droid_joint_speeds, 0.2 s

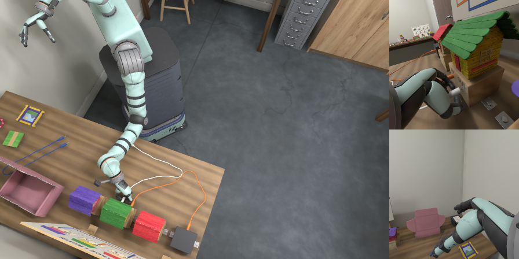R joints 131 58 -71 137 -142 78 -58, 354 69 442, 20 75 -63, 96 -4 26, 81, tips 13 -10 103, 18 89 104, 3 90 105. L joints 19 22 48 92 2 -96 122, 361 701 30, 45 35 -82, 62 -78 0, 8, tips 15 -25 90, 15 -54 91, 6 -36 56. Torso joints 224. Base. Camera 134 970 1210, -18 -34 -92, -89 46 0

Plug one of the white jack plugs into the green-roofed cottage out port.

[0.00, 0.00, 0.00, 0.00, 0.00, 0.00, 0.00, 0.00, 0.000, 0.000, 0.000, 0.000, 0.000, 0.000, 0.000, 0.000, 0.000, -0.12, -0.12, -0.02, 0.18, -0.09, 0.13, 0.11, 0.90, 0.000, 0.000, 0.000, 0.000, 0.004, 0.005, 0.000, 0.000, 0.000, 0.000, 0.000, 0.000, 0.00]
